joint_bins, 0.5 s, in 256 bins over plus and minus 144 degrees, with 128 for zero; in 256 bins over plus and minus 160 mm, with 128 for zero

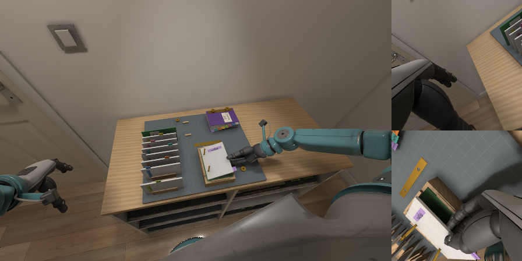R joints 19 71 -58 93 131 -37 73, 359 -285 92, 22 97 -11, 6 -12 -99, 6, tips 15 36 125, 25 58 126, 6 56 125. L joints 15 32 -14 138 21 -102 33, 400 237 236, 0 0 -100, -100 0 0, 96, tips 15 12 123, 21 -106 124, 4 -106 125. Torso joints 372. Base. Head -23 50. Camera 118 -30 663, 59 -25 -77, -39 -92 0

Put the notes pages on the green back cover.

128 128 128 127 129 127 127 16 128 128 128 128 128 128 128 129 128 128 128 128 128 128 128 128 255 128 128 128 128 128 128 128 128 128 128 128 128 128 128 128
